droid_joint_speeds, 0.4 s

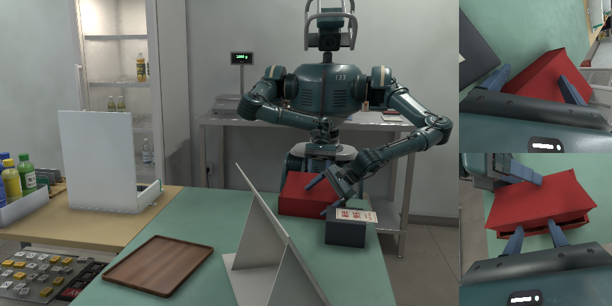R joints 83 5 -113 124 35 -98 123, 358 17 103, 67 2 -74, 3 -100 1, 50. L joints 66 35 -86 84 108 -44 -5, 504 30 68, 6 -72 -69, -61 -57 54, 96. Torso joints 413. Base. Camera 1738 147 559, -91 -31 -26, -32 95 -1

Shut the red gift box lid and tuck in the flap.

[0.01, 0.01, -0.02, 0.10, -0.05, -0.10, 0.06, 0.55, -0.01, 0.00, 0.00, -0.01, 0.00, 0.00, -0.01, 0.13, 0.000, 0.000, 0.000, 0.000]
